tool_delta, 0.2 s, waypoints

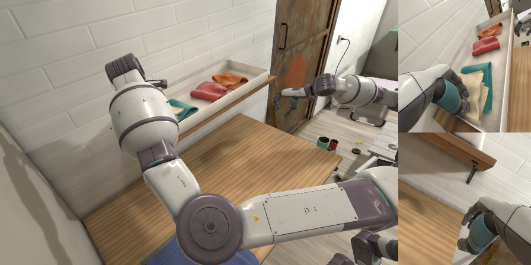R 377 691 1026, -26 96 12, -66 -26 71, 38, tips 21 29 153, 30 87 155, 5 87 154. L -205 436 687, -5 100 2, -5 1 -100, 8, tips 21 -44 154, 30 -72 154, 5 -73 154. Base. Camera 844, -7 61 79, 99 11 0

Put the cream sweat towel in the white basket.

R500500500500500500501t500500500i500500500m500500500 L499500500500500500501t500502500i500500500m501500501 B500500500
